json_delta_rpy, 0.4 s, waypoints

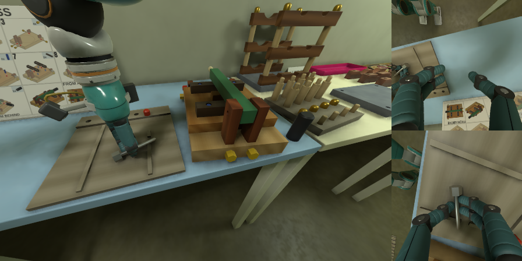R 392 145 25, -4 -1 -100, 79 61 -4, 6, tips 0 -12 146, 12 11 147, -12 12 146. L 324 378 161, 4 -1 -100, 1 100 -1, 44, tips 0 31 145, 12 -30 147, -12 -30 147. Base. Head 0 40. Camera 193 0 242, 77 0 -64, 0 -100 0

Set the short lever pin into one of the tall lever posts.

{"right": {"position": {"x": -1.3, "y": -1.4, "z": -3.2}, "rotation": {"roll": -0.3, "pitch": 0.3, "yaw": 0.7}, "grip": 0.00, "thumb": {"thumb_x": 0.0, "thumb_y": 15.9, "thumb_z": -7.5}, "index": {"index_x": 0.0, "index_y": -12.4, "index_z": -4.8}, "middle": {"middle_x": 0.0, "middle_y": -11.5, "middle_z": -4.9}}, "left": {"position": {"x": 0.7, "y": -1.0, "z": 0.1}, "rotation": {"roll": 0.0, "pitch": -0.4, "yaw": -0.4}, "thumb": {"thumb_x": 0.0, "thumb_y": 0.0, "thumb_z": 0.1}, "index": {"index_x": 0.0, "index_y": -0.1, "index_z": -0.1}, "middle": {"middle_x": 0.0, "middle_y": -0.1, "middle_z": -0.1}}, "base": {"forward": 0.7, "left": -0.4, "turn_left": 0.0}, "head": {"pan": 0.1, "tilt": 0.0}}
